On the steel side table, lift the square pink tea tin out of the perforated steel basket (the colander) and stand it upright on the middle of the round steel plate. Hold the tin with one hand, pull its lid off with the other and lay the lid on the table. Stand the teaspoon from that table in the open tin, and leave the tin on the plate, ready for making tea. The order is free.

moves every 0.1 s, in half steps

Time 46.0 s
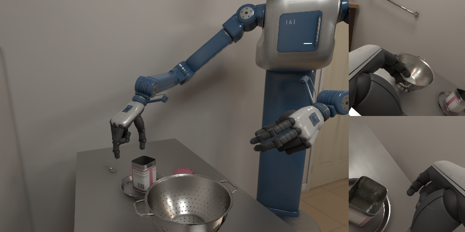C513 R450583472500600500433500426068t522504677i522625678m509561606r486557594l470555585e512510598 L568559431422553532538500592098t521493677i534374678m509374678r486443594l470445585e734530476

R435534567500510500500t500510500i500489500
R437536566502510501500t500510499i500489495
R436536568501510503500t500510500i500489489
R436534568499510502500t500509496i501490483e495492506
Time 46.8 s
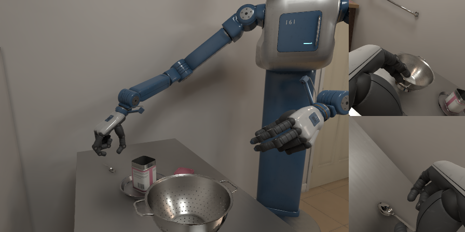C513 R423599498501600500424501436029t523529661i524597657m509561606r486557594l470555585e510507604 L568559431422553532538500592098t521493677i534374678m509374678r486443594l470445585e734529475

R454550549499508502500t500504493i500494499
R473554530t502507496i501495500
R492548514t502510497i501496500
R504530502t501510499
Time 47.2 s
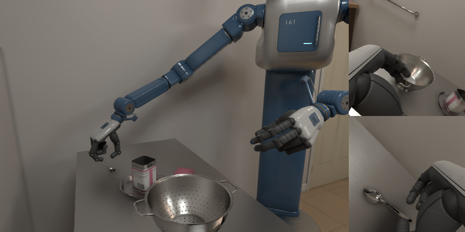C513 R416611505501600499421501438018t524536655i525590657m509561605r486557594l470555585e511509599 L568559431422553532538500592098t521493677i534374678m509374678r486443594l470445585e734529475

Rt501505500i500498500
R505494498501502503500t500502500
Rt500502500
R504496502t500503500
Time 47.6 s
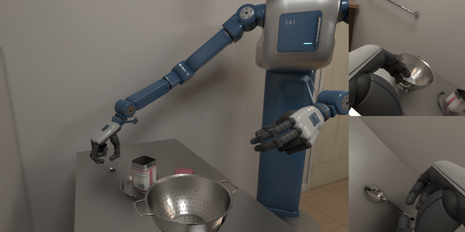C513 R416612505500600500421500439012t524542655i525588657m509561605r486557594l470555585e511510598 L569559431422553532538500592098t521493677i534374678m509374678r486443594l470445585e734529475

Rt500502499i500497499r500500499
R499500502t500501500i500499500r499500500
R497502503500498500500t500503499i500497499r500500499
R496504505t500501500i500501500r500500501
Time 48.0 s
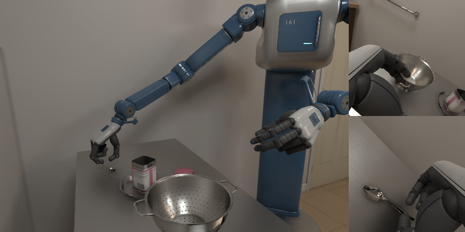C513 R415613505500600500421500438009t524544655i525587656m509561605r486557594l470555585e511510597 L568559431422553532538500592098t521493677i534374678m509374678r486443594l470445585e734529475

R496504505499498502500
R498506505
R498506505
R498506504500498500500
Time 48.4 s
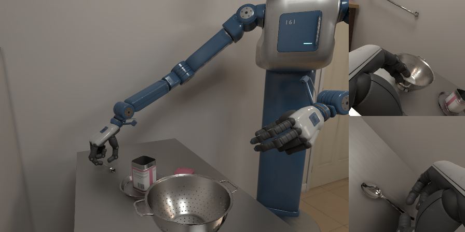C513 R414615506500600500422500438008t524545654i525588656m509561605r486557594l470555585e511510595 L568559431422553532538500592098t521493677i534374678m509374678r486443594l470445585e734529475

R501506503
R504506502r500500499
R505508502
R504508502
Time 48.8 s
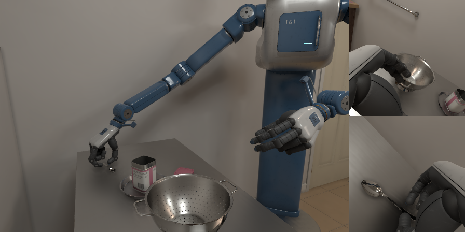C513 R413617506500600500422500437008t524545654i525588656m509561605r486557594l470555585e512510593 L568559431422553532538500592098t521493677i534374678m509374678r486443594l470445585e734529475

R504506502
R504496502
R505494502
Ri499501501
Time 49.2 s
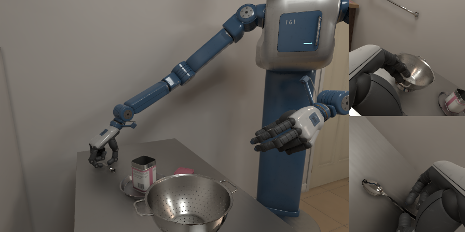C513 R413618506500600500422500437008t524545654i525588656m509561605r486557594l470555585e512511593 L568559431422553532538500592098t521493677i534374678m509374678r486443594l470445585e734529475

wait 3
Ri500500501
Rt500504500i500497500
Rt500505500i501495500
hold
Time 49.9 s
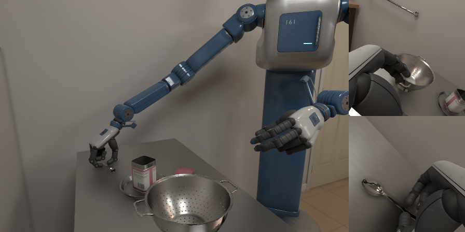C513 R413618506500600500422500437006t524547654i525587657m509561605r486557594l470555585e512510593 L568559431422553532538500592098t521493677i534374678m509374678r486443594l470445585e734529475

Rt500503500i501495500
Rt500502500i500495500
Rt500502500
Rt500503500i500495500
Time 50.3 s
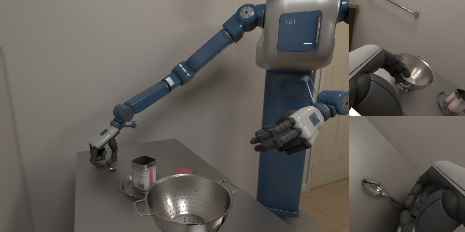C513 R413618506500600500422500437000t524551655i526581656m509561605r486557594l470555585e512511593 L568559431422553532538500592098t521493677i534374678m509374678r486443594l470445585e734529475

Rt500504500i500495500
Rt500504500m500501500
Rt500504500i500496500
Rt500500499i500499499
